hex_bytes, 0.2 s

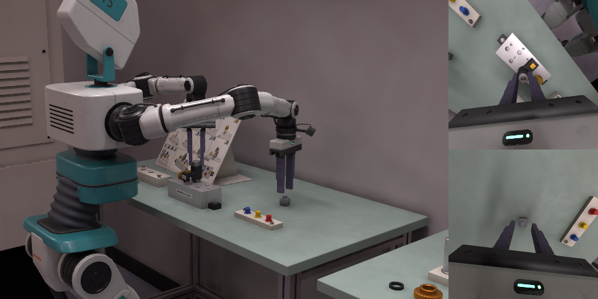R 200 579 2008, 0 100 0, -59 0 -81, 45. L -94 510 2081, 0 100 0, -100 0 -5, 26. Base. Camera 1462, 0 22 98, 100 0 0

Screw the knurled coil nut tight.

800800800800800800A518068048007FA804D60FFF800800800
